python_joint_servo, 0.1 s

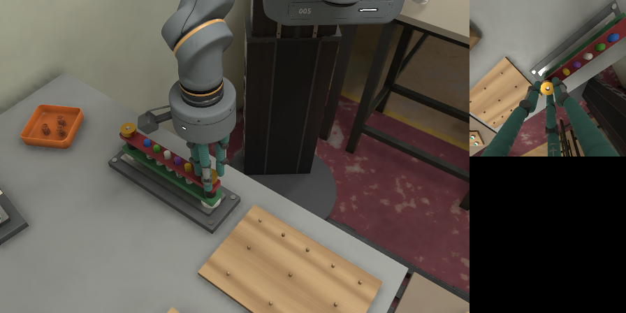R joints -8 53 40 112 -8 33 161, 465 -225 114, 0 0 -100, -56 -83 0, 29. Torso joints 841. Base. Camera 940 -192 737, -64 2 -77, 3 100 0
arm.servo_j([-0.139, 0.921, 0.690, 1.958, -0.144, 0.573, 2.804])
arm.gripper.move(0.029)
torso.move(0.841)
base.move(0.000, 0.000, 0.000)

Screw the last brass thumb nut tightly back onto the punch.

arm.servo_j([-0.140, 0.922, 0.696, 1.956, -0.143, 0.568, 2.806])
arm.gripper.move(0.040)
